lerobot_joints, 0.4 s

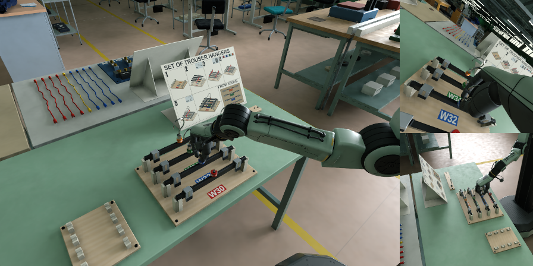R joints -19 13 85 -28 -71 49, 649 118 118, 3 -1 -100, 89 -45 3, 6, tips 20 44 149, 28 69 149, 5 68 150, -16 65 145. Torso joints 827. Base. Camera 321 621 709, 43 -64 -63, -82 -57 2
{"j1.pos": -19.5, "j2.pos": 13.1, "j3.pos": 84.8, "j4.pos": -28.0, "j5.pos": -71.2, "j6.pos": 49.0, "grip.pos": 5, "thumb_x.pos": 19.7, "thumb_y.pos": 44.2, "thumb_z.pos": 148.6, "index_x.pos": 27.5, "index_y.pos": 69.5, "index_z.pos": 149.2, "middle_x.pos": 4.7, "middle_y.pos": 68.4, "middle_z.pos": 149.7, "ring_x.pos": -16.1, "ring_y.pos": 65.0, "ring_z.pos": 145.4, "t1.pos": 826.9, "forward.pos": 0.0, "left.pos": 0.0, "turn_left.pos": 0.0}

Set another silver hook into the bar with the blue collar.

{"j1.pos": -23.6, "j2.pos": 20.0, "j3.pos": 74.7, "j4.pos": -37.1, "j5.pos": -84.5, "j6.pos": 76.0, "grip.pos": 0, "thumb_x.pos": 20.6, "thumb_y.pos": 54.0, "thumb_z.pos": 145.7, "index_x.pos": 27.0, "index_y.pos": 63.6, "index_z.pos": 147.3, "middle_x.pos": 5.2, "middle_y.pos": 63.8, "middle_z.pos": 147.8, "ring_x.pos": -16.1, "ring_y.pos": 65.7, "ring_z.pos": 145.4, "t1.pos": 826.7, "forward.pos": -0.2, "left.pos": 0.0, "turn_left.pos": 0.0}
